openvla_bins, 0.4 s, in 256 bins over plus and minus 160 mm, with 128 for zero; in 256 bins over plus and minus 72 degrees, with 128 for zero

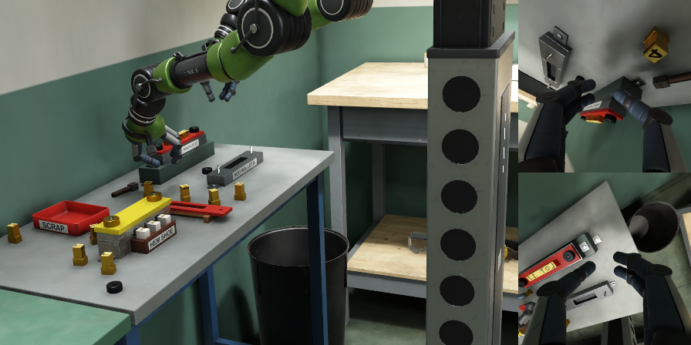R -109 -208 1910, -7 95 31, 76 -15 64, 25, tips 0 -22 145, 12 21 147, -12 21 147. L -220 -32 1644, 28 58 76, -93 35 7, 26, tips 0 22 146, 12 -21 146, -12 -21 146. Base. Camera 519, -6 -95 -30

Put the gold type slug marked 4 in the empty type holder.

128 128 128 128 128 128 51 128 128 128 128 128 128 128 128 128 111 137 103 128 128 128 53 128 128 128 128 128 128 128 128 128 128 128 128
